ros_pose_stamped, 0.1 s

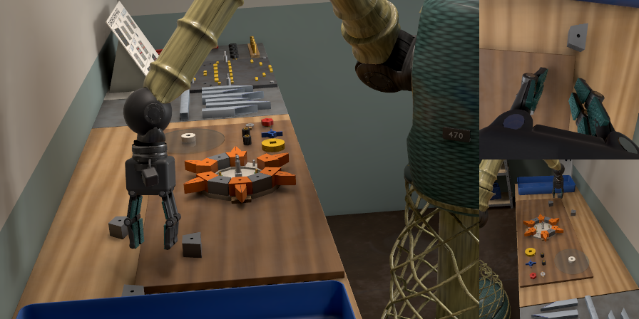R 809 -347 81, 19 9 -98, 42 -91 0, 52. Camera 1712 524 704, -75 -55 -36, -57 82 -6
pose: {position: {x: 0.8088, y: -0.3467, z: 0.0806}, orientation: {x: -0.971, y: -0.214, z: -0.105, w: 0.025}}
gripper: {position: 0.0520}

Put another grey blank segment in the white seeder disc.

pose: {position: {x: 0.8663, y: -0.3253, z: 0.0752}, orientation: {x: -0.950, y: -0.268, z: -0.153, w: 0.042}}
